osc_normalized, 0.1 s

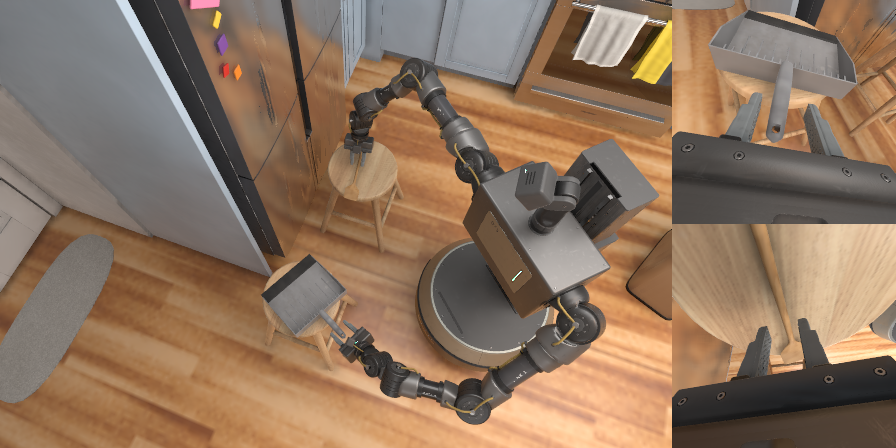R 282 -664 501, 21 28 -94, -80 61 0, 33. L 628 -67 523, 29 -82 -50, -94 -33 0, 51. Camera 710 279 2205, -13 -39 -91, -91 41 -5

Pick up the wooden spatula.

[0.005, 0.007, -0.058, 0.000, 0.000, 0.000, 0.40, 0.020, -0.026, -0.053, 0.002, 0.000, -0.022, 0.16]
